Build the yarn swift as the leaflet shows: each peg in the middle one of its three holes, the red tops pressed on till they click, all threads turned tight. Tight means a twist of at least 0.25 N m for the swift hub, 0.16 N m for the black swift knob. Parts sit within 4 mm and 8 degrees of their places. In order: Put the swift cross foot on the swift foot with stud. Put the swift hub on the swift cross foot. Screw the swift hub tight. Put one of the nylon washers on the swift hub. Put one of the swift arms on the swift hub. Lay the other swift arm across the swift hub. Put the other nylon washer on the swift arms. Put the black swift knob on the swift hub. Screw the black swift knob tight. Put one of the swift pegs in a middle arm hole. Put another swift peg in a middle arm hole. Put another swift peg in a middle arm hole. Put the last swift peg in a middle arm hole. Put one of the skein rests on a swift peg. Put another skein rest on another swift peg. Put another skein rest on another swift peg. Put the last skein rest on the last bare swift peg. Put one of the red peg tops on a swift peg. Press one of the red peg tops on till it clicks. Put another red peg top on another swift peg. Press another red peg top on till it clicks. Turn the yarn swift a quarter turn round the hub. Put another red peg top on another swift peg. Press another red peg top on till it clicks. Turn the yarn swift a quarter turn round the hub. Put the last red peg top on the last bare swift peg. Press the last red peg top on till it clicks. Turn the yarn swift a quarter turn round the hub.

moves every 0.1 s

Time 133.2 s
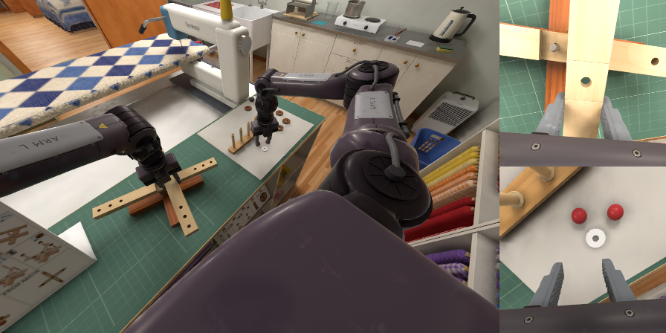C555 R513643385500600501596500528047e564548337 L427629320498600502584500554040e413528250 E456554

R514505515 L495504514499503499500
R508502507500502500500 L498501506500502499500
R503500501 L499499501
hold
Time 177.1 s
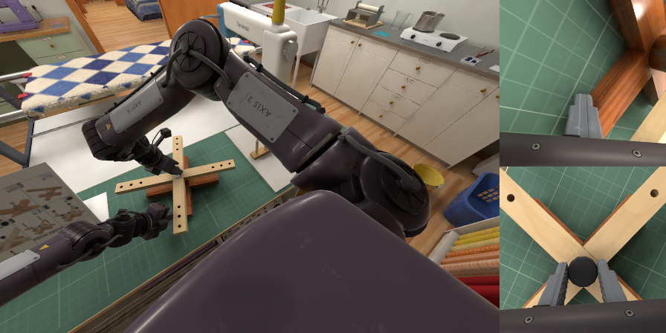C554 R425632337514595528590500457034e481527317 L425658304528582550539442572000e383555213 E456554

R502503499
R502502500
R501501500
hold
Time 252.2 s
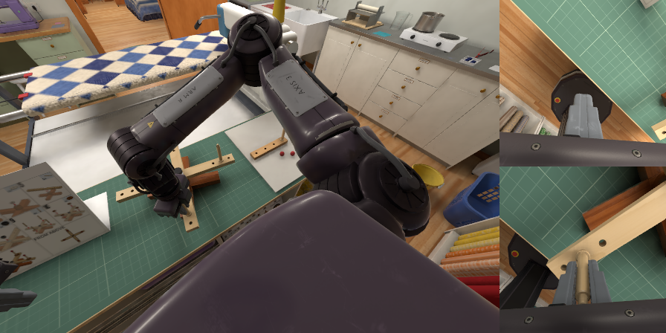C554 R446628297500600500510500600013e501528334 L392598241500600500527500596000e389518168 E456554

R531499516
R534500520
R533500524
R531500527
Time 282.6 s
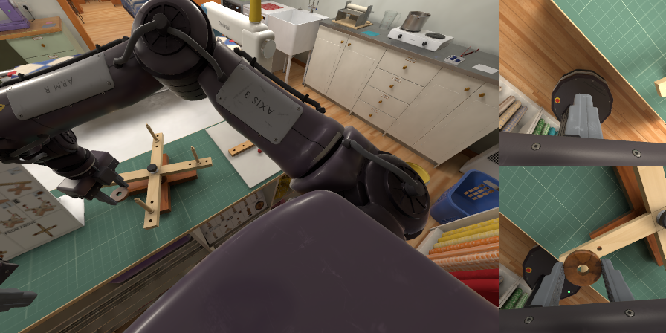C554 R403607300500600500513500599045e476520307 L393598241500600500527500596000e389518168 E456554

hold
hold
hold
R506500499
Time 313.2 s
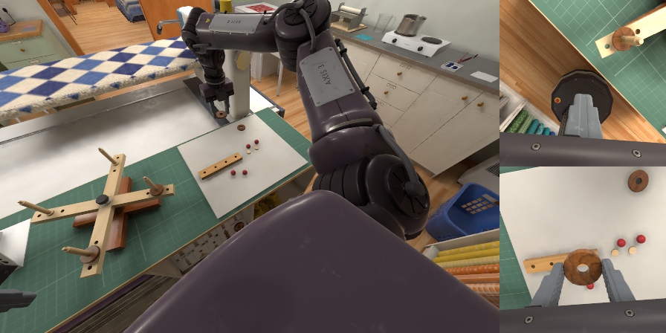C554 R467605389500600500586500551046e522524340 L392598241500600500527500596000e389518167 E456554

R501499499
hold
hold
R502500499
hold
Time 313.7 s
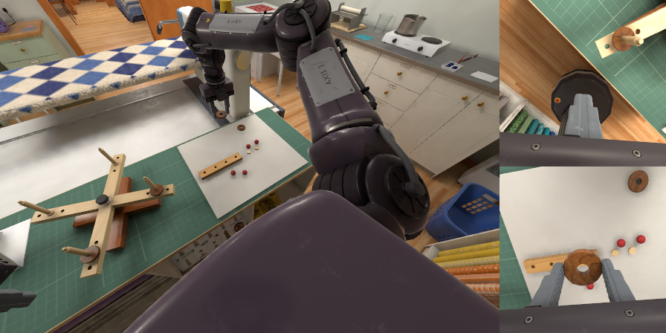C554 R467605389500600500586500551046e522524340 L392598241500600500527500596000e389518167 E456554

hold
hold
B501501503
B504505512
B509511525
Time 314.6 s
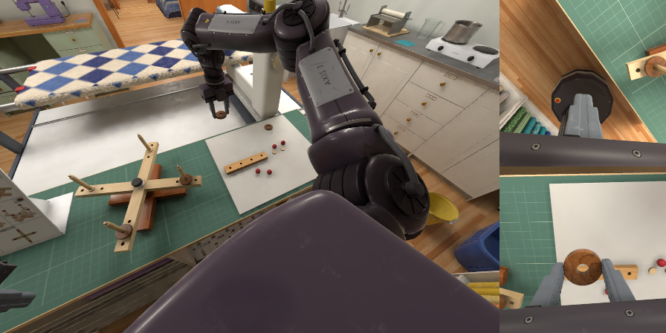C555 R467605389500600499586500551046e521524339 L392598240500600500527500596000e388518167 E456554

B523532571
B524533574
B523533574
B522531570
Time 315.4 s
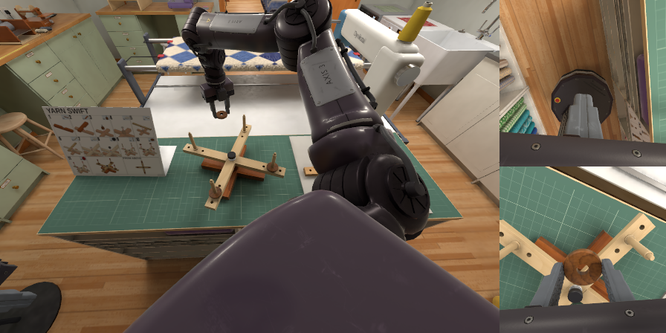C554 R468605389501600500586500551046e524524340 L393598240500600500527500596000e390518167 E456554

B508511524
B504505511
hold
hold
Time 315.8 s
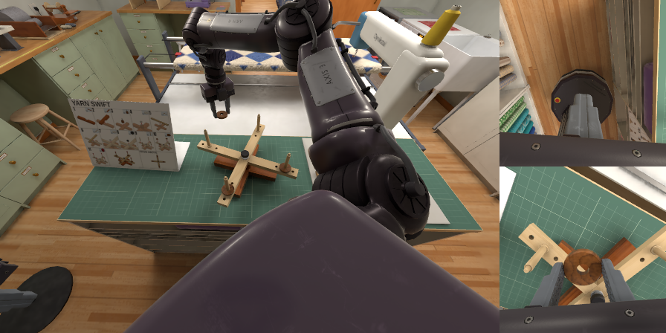C554 R468605389500600500586500551046e524524340 L393598241500600500527500596000e390518168 E456554

hold
hold
hold
hold
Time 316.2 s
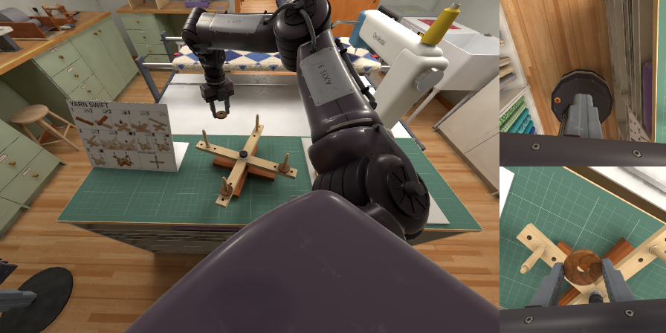C554 R467605389500600500586500551046e522524340 L392598241500600500527500596000e389518167 E456554

hold
hold
R495500497500501500500
R485501494500502500500
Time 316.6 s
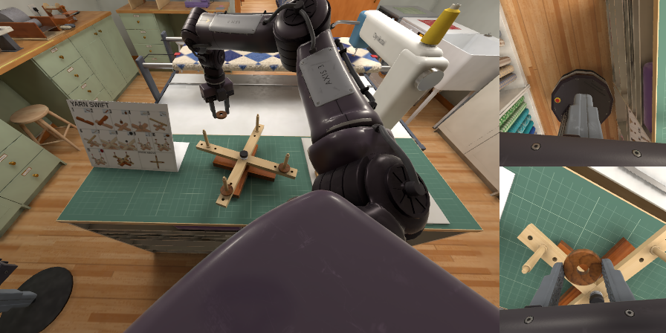C554 R466605389500600500587500550046e521524339 L392598241500600500527500596000e389518167 E456554

R474502491500503500500
R466502489501504500500
R465502488501504500500
R470502489500503501500
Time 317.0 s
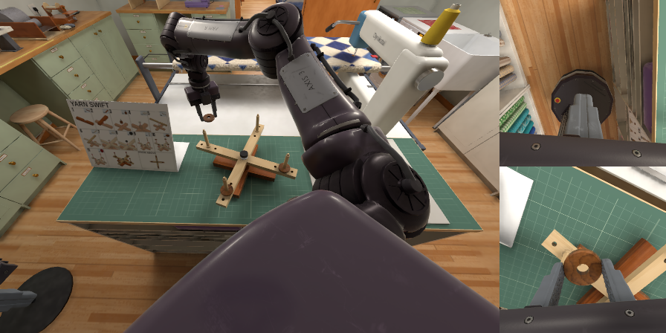C554 R453606385500600500589500545046e509527337 L392598241500600500527500596000e389518167 E456554

R481501492500502501500
R492500496
R499500498
hold
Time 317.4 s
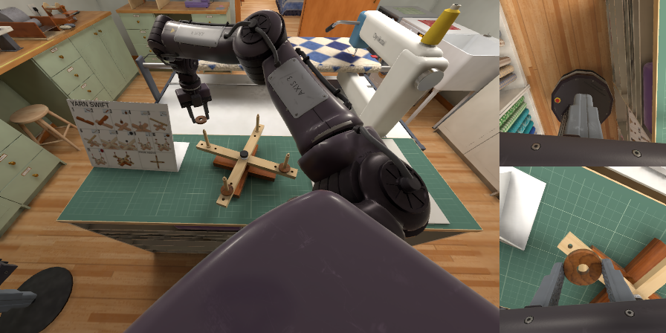C554 R447607383500600500590500544046e504528335 L392598241500600500527500596000e389518167 E456554

hold
hold
R503501494
R505502490
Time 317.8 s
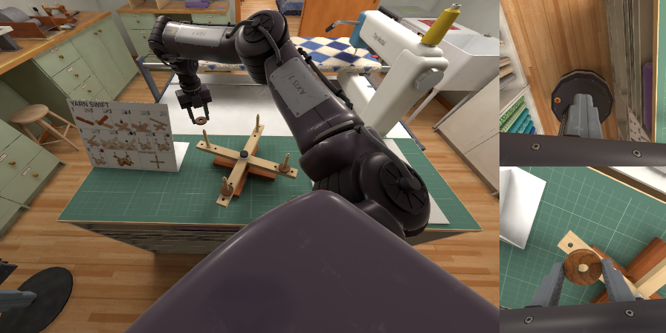C554 R447608382500600500590500544046e505528335 L392598241500600500527500596000e389518167 E456554

R507502486
R508504483e514495504
R507505485e510494502
R505504489e504496500
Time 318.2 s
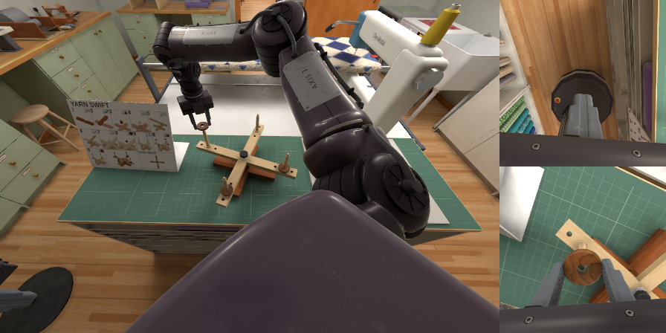C554 R449610376500600500590500544046e512526338 L392598241500600500527500596000e389518167 E456554

R503504493
R502503497
hold
hold
hold
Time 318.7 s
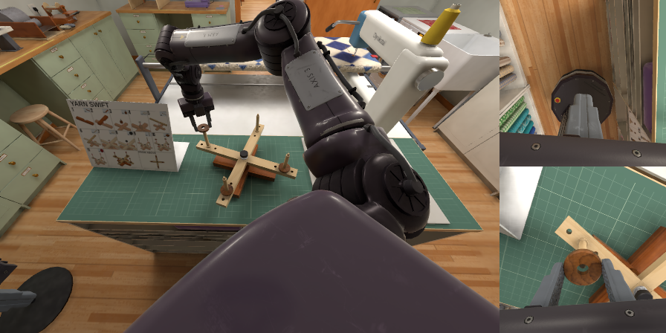C554 R450611375500600500590500544046e514525338 L392598241500600500527500596000e389518167 E456554

hold
R501500498
R501501498
R502504499
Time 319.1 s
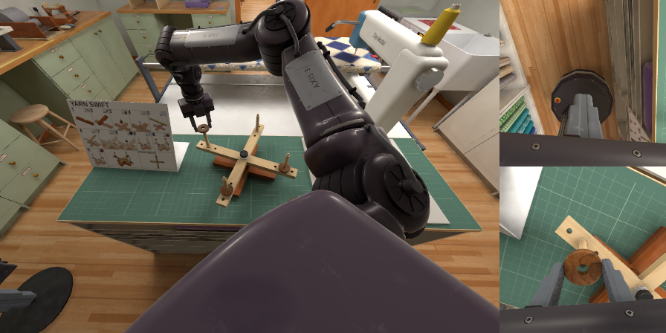C554 R450611375500600500590500544046e514525338 L392598241500600500527500596000e389518167 E456554

R502508499
R501513499
R501519499
R501523499
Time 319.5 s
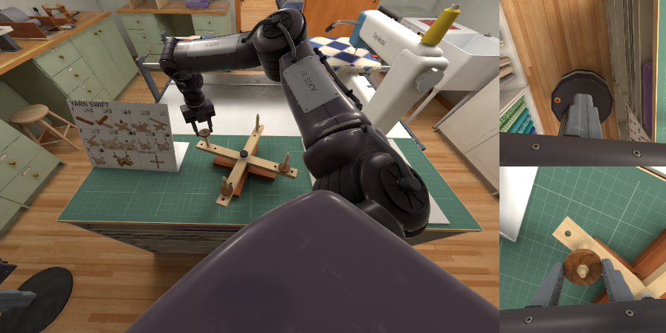C554 R450618375500600500590500544046e513528339 L392598241500600500527500596000e389518167 E456554

R501526499
R502527499
R502525499
R501522499
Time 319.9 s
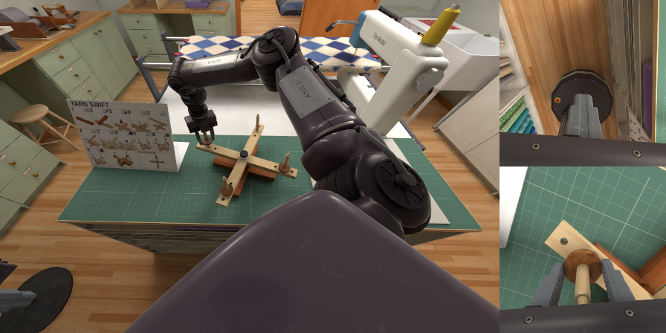C554 R450630375500600500590500544046e512535340 L392598241500600500527500596000e389518167 E456554

R501515499
R501508499
R501503499
hold
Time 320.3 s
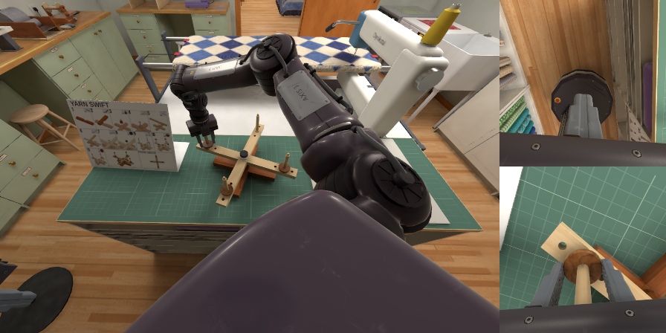C554 R450633375500600500590500544046e512537340 L392598241500600500527500596000e389518167 E456554

hold
R503499502
R505499506
R508499512
R511499519
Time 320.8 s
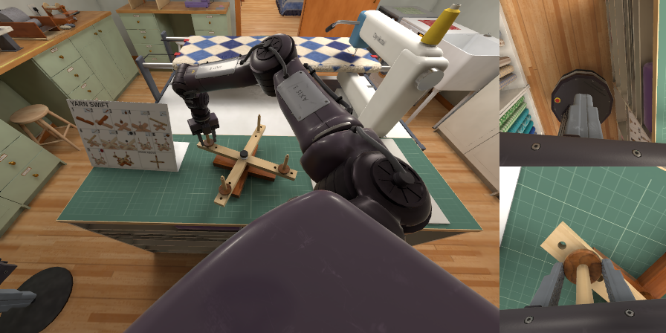C554 R452633379500600500590500544046e511538340 L392598241500600500527500596000e389518167 E456554

R516499524
R520499526
R526500528
R531500528501500500500
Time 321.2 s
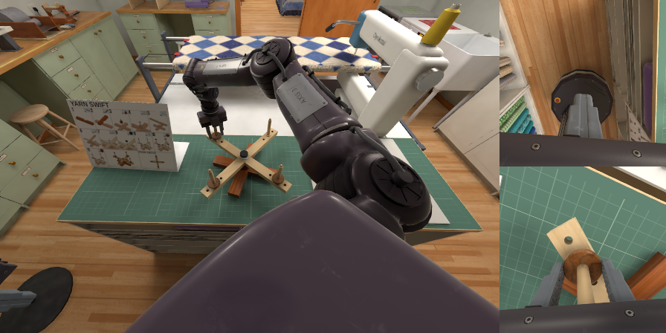C554 R459633390500600500590500544046e512540340 L392598241500600500527500596000e389518167 E456554

R535499525
R538499522
R540499518
R541499513
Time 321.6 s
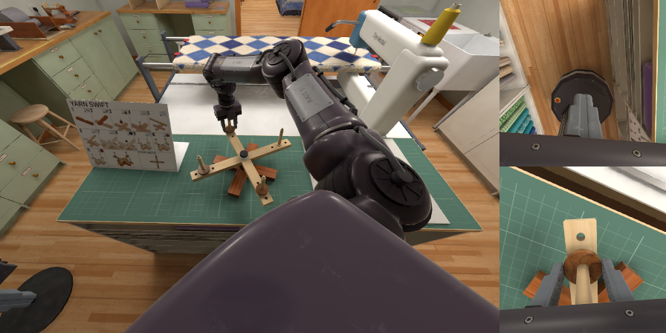C554 R475633400499600501590500544046e520540342 L392598241500600500527500596000e389518167 E456554

R542499508
R543499504
R540499500
R536499497
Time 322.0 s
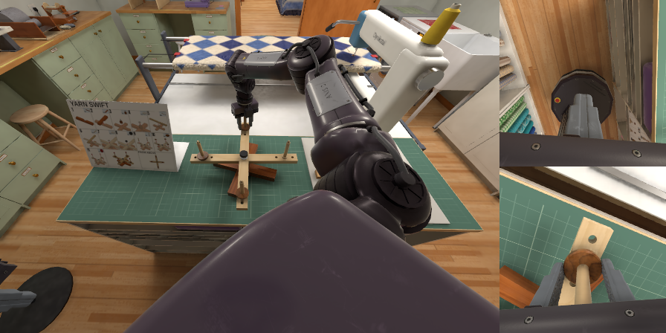C554 R493633403499600501590500544046e534539344 L392598241500600500527500596000e389518167 E456554

R530499495
R524499494
R516499494
R509499496
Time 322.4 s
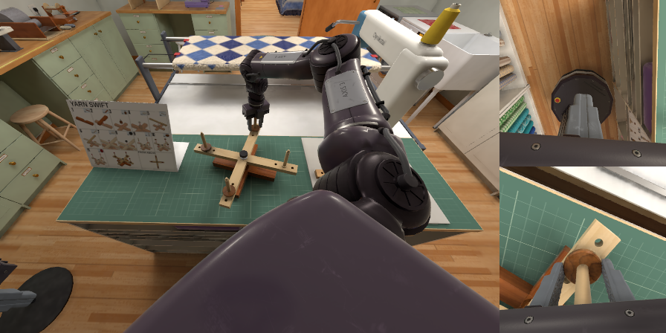C554 R503633401499600501590500544046e545538343 L392598241500600500527500596000e389518167 E456554

R504499497
hold
hold
hold
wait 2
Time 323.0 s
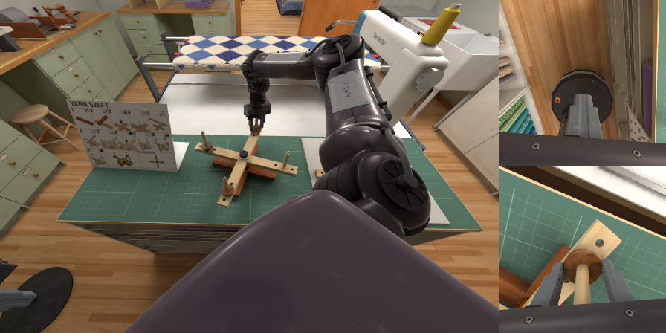C554 R504633401500600501590500544046e546538343 L392598241500600500527500596000e389518167 E456554

hold
R500498499
hold
hold
hold
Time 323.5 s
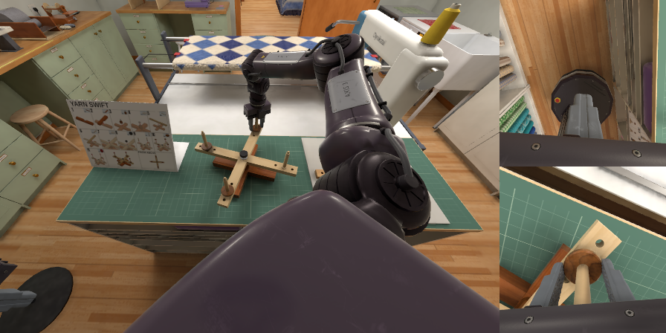C554 R504633401500600501590500544046e546538343 L392598241500600500527500596000e389518167 E456554

R500499499500500500524
hold
hold
R501499498
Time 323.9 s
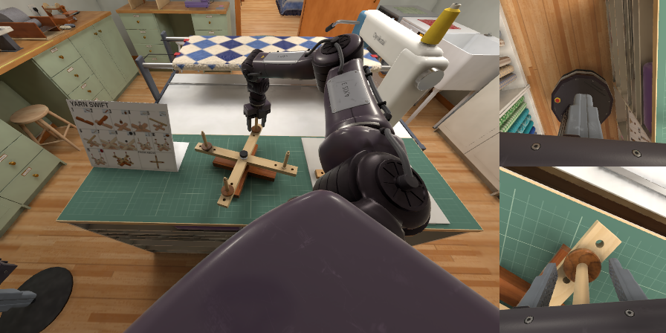C554 R504633401500600500590500544069e545538343 L392598241500600500527500596000e389518167 E456554

hold
hold
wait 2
R502496497
R504492494
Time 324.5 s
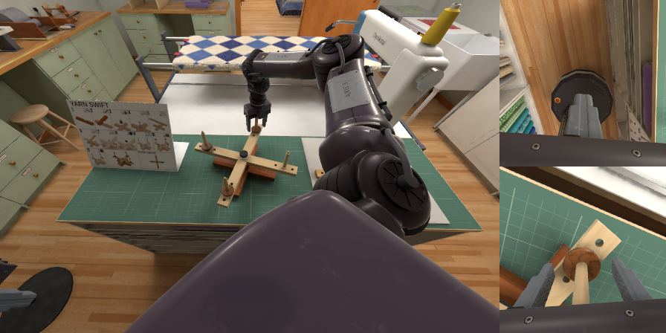C554 R505633401500600500590500544070e546538343 L392598241500600500527500596000e389518167 E456554

R510488488
R516487482
R519489479
R519492479
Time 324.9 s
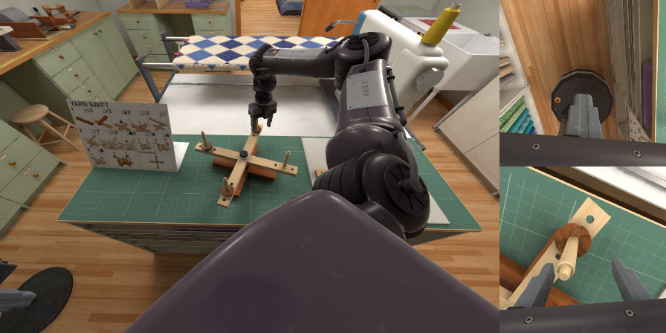C554 R511628395500600501590500544070e557537340 L392598241500600500527500596000e389518167 E456554

R514495485
R508497491
R503499495499500499500
hold
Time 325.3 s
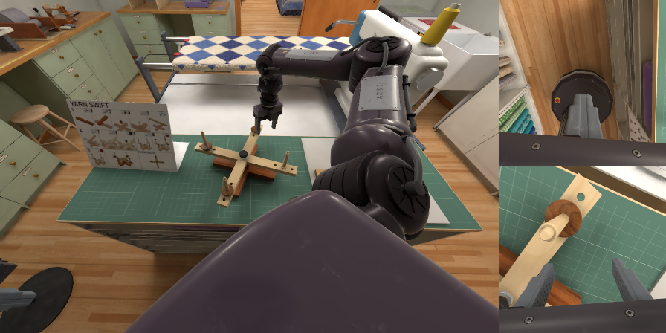C554 R515627390500600500590500544070e563537338 L392598241500600500527500596000e388518168 E456554

hold
hold
B499499499
B494494494
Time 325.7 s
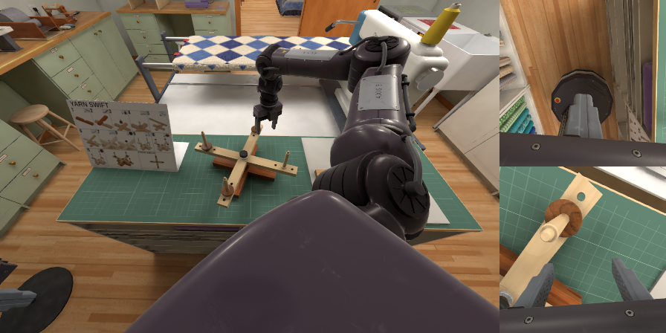C554 R515627390500600500590500544070e563537338 L392598241500600500527500596000e389518168 E456554

B485483485
B475472476
B467464469
B463460464
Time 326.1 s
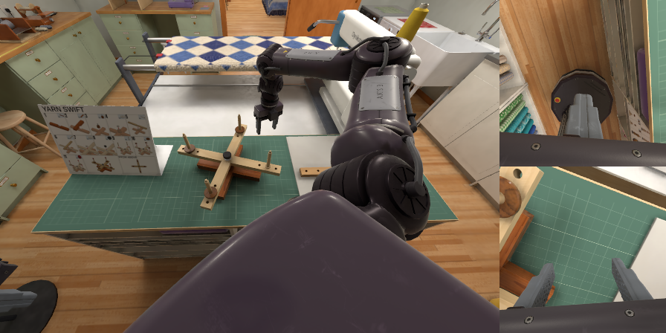C554 R516627390501600500590499544070e566537338 L394598241500600500527500596000e391518167 E456554

B463460464
B467464468
B475472476
B485483485
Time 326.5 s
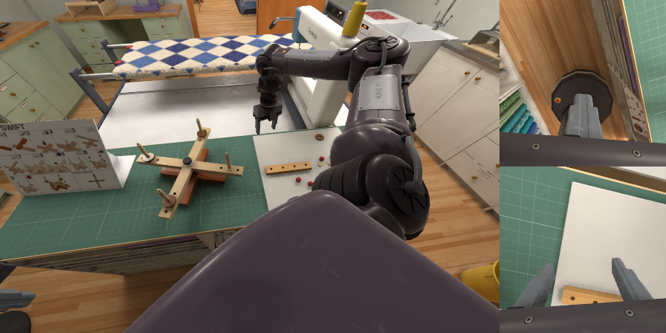C555 R513627390500600500590501544070e560537338 L391597240499600500527500596000e386518167 E456554

B494493493
B494491492
B488480484
B479467475
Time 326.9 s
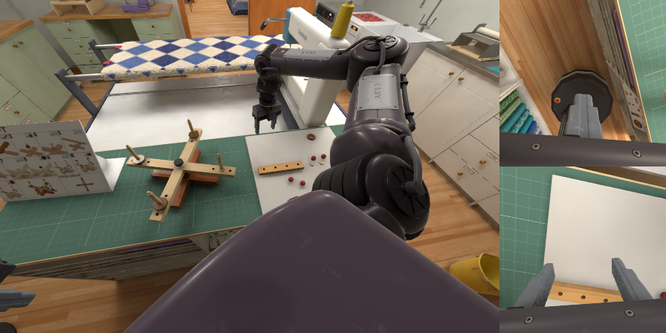C554 R516626391501600500590499544070e566537339 L393599241501600500527499596000e392518169 E456554

B473457468
B470452464
B471454465
B475461470
